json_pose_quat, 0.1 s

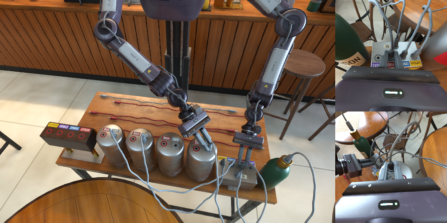R 610 222 236, 53 63 -57, 77 -64 0, 15. L 588 380 100, 82 -11 -57, -13 -99 0, 15. Base. Camera 966 161 859, -61 -14 -78, -19 98 -3
{"right": {"position": [0.610, 0.222, 0.236], "rotation": [0.198, -0.802, -0.374, -0.421], "gripper": 0.015}, "left": {"position": [0.588, 0.380, 0.100], "rotation": [0.030, 0.883, -0.058, 0.465], "gripper": 0.015}, "base": [0.000, 0.000, 0.000]}

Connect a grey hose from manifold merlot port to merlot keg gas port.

{"right": {"position": [0.605, 0.219, 0.215], "rotation": [0.194, -0.807, -0.377, -0.411], "gripper": 0.000}, "left": {"position": [0.581, 0.378, 0.080], "rotation": [0.028, 0.889, -0.059, 0.453], "gripper": 0.000}}
